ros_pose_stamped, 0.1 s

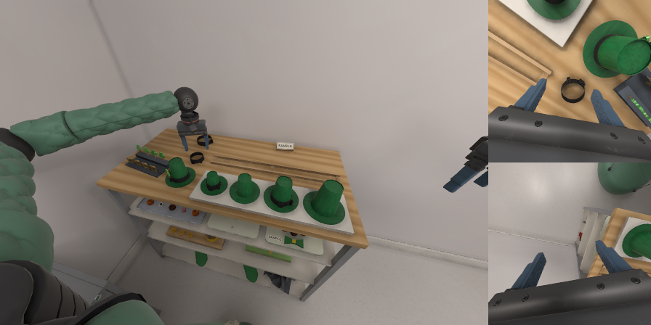R 551 -454 216, 0 0 -100, -42 91 0, 89. L 676 375 107, 0 0 -100, -38 93 0, 80. Base. Head 14 39. Camera 142 20 520, 74 19 -64, 25 -97 0
right_pose: {position: {x: 0.5510, y: -0.4539, z: 0.2163}, orientation: {x: 0.216, y: -0.976, z: 0.000, w: 0.001}}
right_gripper: {position: 0.0892}
left_pose: {position: {x: 0.6760, y: 0.3751, z: 0.1069}, orientation: {x: 0.192, y: -0.981, z: 0.002, w: 0.002}}
left_gripper: {position: 0.0796}
base: {forward: 0.0000, left: 0.0000, turn_left: 0.000}
head: {pan: 0.249, tilt: 0.687}

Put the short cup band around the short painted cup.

right_pose: {position: {x: 0.5511, y: -0.4541, z: 0.2161}, orientation: {x: 0.216, y: -0.976, z: -0.001, w: 0.001}}
left_pose: {position: {x: 0.7055, y: 0.4047, z: 0.0806}, orientation: {x: 0.183, y: -0.983, z: 0.002, w: -0.002}}
head: {pan: 0.251, tilt: 0.688}
